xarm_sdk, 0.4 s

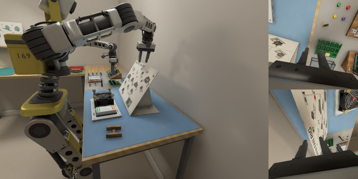R 533 64 289, -1 30 -96, -100 6 3, 40. L 370 350 153, 0 0 -100, -2 100 0, 31. Base. Camera 190 -723 399, 32 88 -36, 94 -33 5
right.set_servo_cartesian([533.0, 64.2, 289.4, 178.3, 17.1, -93.8])
right.set_gripper_position(306)
left.set_servo_cartesian([369.6, 350.1, 152.9, 179.9, -0.1, -178.8])
left.set_gripper_position(241)
base.move(0.0, 0.0, 0.0)

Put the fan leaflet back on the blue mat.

right.set_servo_cartesian([481.2, 62.7, 339.4, 178.3, 17.0, -93.8])
left.set_servo_cartesian([369.5, 350.3, 152.9, 179.9, -0.1, -178.8])
